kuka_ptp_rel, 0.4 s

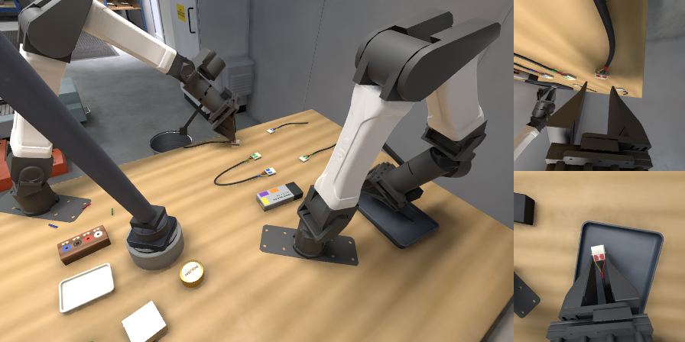R joints -61 7 130 57 66 59, 243 -420 27, 26 38 -89, 84 -55 1, 20. L joints 40 28 99 14 60 -31, 392 -67 33, 9 -73 -68, 99 13 -1, 40. Camera -273 -209 464, 76 7 -64, 13 -99 6

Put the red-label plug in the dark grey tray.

R: PTP_REL {A1 0.11, A2 1.08, A3 1.09, A4 -2.23, A5 -0.02, A6 0.00}
R: GRIP(9.7)
L: PTP_REL {A1 -1.85, A2 -6.06, A3 -8.73, A4 17.08, A5 2.07, A6 -3.96}
L: GRIP(39.8)
